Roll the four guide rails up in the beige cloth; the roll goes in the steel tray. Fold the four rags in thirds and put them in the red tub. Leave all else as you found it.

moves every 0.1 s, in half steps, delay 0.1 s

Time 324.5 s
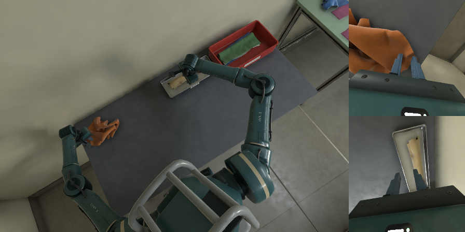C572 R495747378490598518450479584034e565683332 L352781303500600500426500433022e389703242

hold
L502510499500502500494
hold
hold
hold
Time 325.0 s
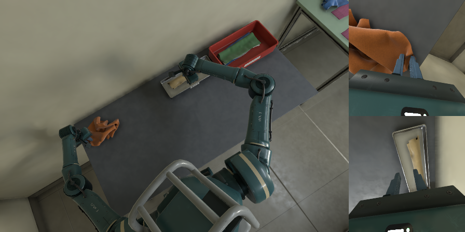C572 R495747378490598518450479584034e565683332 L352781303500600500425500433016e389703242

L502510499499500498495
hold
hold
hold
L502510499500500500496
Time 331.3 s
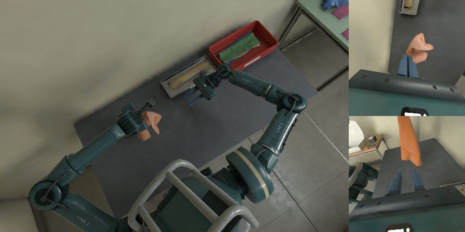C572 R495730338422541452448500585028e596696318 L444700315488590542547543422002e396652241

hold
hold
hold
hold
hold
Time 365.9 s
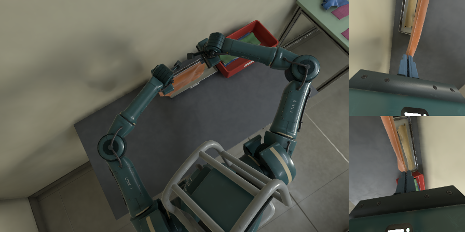C572 R516714384483595528452468582002e593661337 L467712354484595528548532419002e436665276

B500465501
B500464501
B500462500
B500462500
B500461501
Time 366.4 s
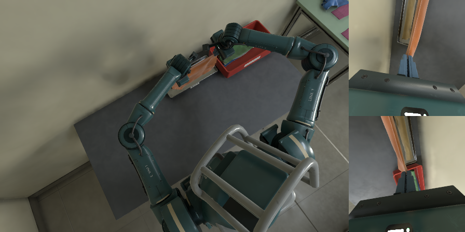C572 R532714394483595528452468581002e609661347 L483712364484595528548532419002e452665286

B500460501
B500459501
B500459501
B500459501
B500459500
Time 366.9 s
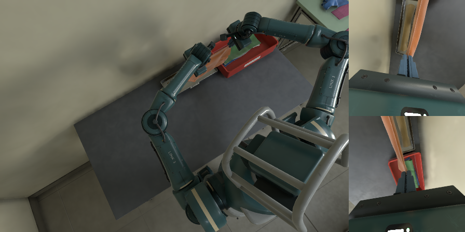C572 R550714405483595528452468581002e627661358 L501712375483595528548532419002e471665296

B500459500
B500460501
B500461501
B500461501
R500498500 B500462501
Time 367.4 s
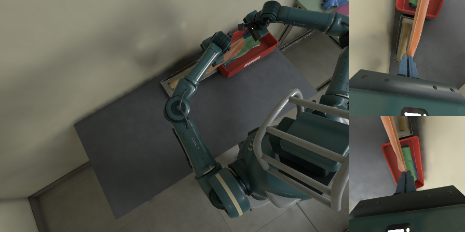C572 R568714416483595528451468581002e646661369 L520713385483595528549532419002e489665307

B500463501
B500465500
B500466500
B500467501
B500469501
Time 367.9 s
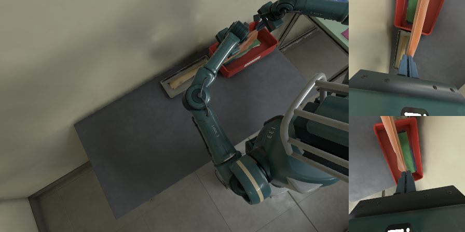C572 R584714426483595528451468581002e662661379 L536712395483595528549532419002e505665317

B500471501
B500473500
B500475500
B500478500
B500480501
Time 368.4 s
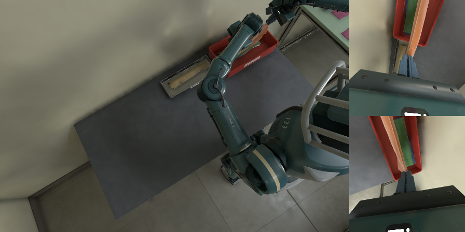C572 R597714433483595528451468581002e675661387 L549712403483595528549532419002e518665324

B500482501
B500485500
B500487500
B500490500
B500493500
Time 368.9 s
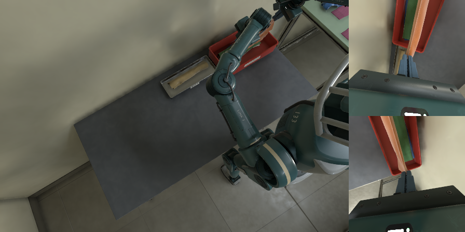C572 R605714438483595527451468581002e682661392 L556712408483595528549532419002e526665329

B500496500
hold
hold
hold
R499510503 L499510503
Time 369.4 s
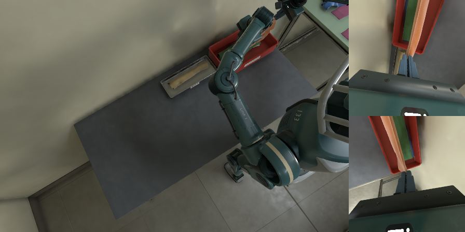C572 R606714439483595527451468581002e684661393 L558712409483595528549532419002e528665330

R501520506 L501520506
R502530511 L502530511
R502534515 L502534515
R501540516503500501500 L501538516503502501500
R499542517 L499540517
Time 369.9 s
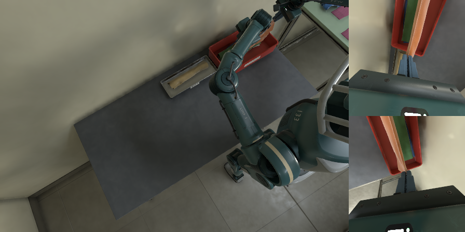C572 R606720441483595527451468581002e683663394 L558718411483595528549532419002e529668331

R498542515 L496540517
R496538517 L497538518
R494536518503502501500 L496536517503500501500
R492530517 L493530516
R489526516 L491526515
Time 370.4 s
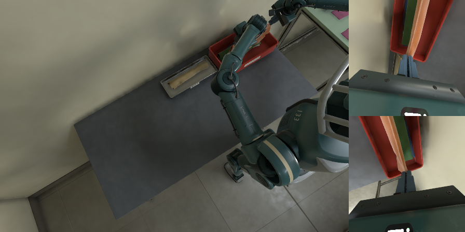C572 R606729445483594529451467581002e681667396 L557728415483594529548533419002e531674334

R489524516501500502500 L490524518
R490522518 L490524518503500501500
R490522518504500502500 L490522518504500502500
R488522522 L488520522504500502500
R486522523504500502500 L486520523505500504500
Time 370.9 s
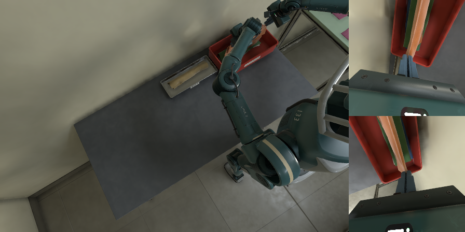C572 R603737450482594530452465580002e677670398 L555735420482593531548535420002e533678335

R485520526507500503500 L487522525507500503500
R485520526508500505500e488508503 L487520525508500505500
R487520525509500506500e486506504 L485520526508500505500
R486522523510500505500 L487522525508500505500
R484526524510500505500 L485526526510500505500
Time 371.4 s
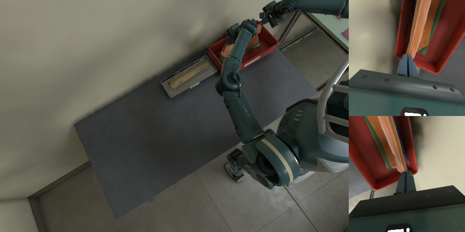C572 R599742457479591535453459578002e673673399 L551740426479591535547541422002e537683337

R485528526510500505500 L487528525511500507500
R485532526511500507500 L487532525511500507500
R485534526512500509500 L487532525513500506500
R488530522511500507500 L488530522513500506500
R490524518510500505500 L490526518510502505500
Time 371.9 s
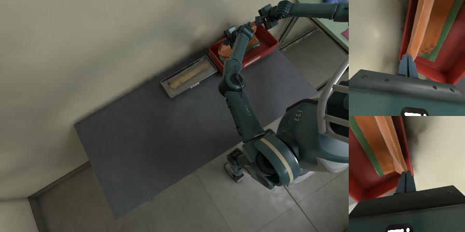C572 R595750463474586544456449574002e669678400 L547748433474586544545551426002e540688338

R493516511 L493516511
R497508507504500502500 L497508507504500502500
hold
R500500500
hold
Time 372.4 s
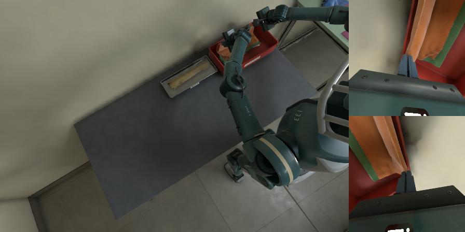C572 R594754466472583548457444571002e667681401 L545752436472583549543556429002e541691339

hold
hold
hold
hold
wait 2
R500504500 L500504500
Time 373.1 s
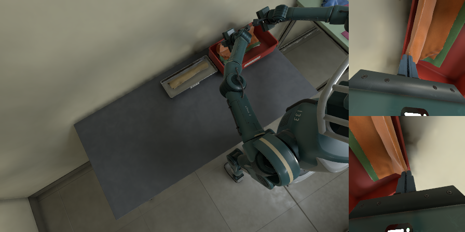C572 R594754466472583548457444571002e667681401 L545752436472583548543556429002e541691339

R500510500 L500510500
R500516500501500502500 L500516500
R500518500 L500518500503500501500
R500520500501500502500 L501520502
R500520500 L500520500
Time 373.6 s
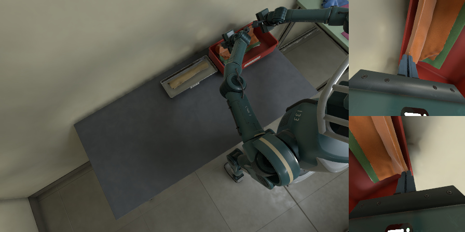C572 R594757466471583548458444571002e667682401 L545756436471582549543557430002e542693338

R502520496 L502520496
R505520492 L505520492
R509520488499500498500 L509520488497500499500
R511520484 L510520482
R512520481496500498500 L512520481496500498500
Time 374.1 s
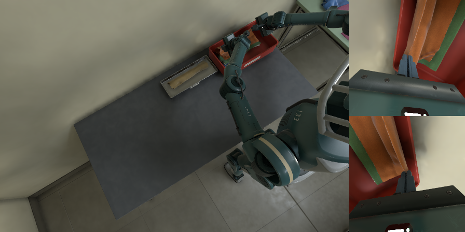C572 R595763464471583548457444571002e667684401 L546761434472583549543556429002e542695338

R511520479496500498500 L512518481496500498500
R512518481496500498500 L512518481496500498500
R513518480496500498500 L511518479496500498500
R513518480493500497500 L512518478493500497500
R512516478493500497500 L512516478492500495500
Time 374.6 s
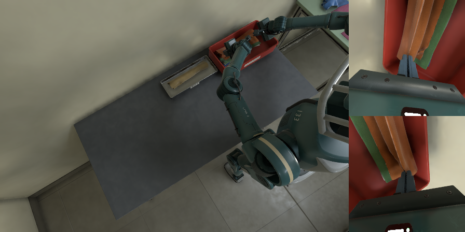C572 R598768459473585545456447573002e670685401 L549766429473585546544553427002e539696337

R511514479495500496500 L512514481493500497500
R509510485495500496500 L510512482496500498500
R506506491 L507508489
R504504495 L502504496499500498500
hold
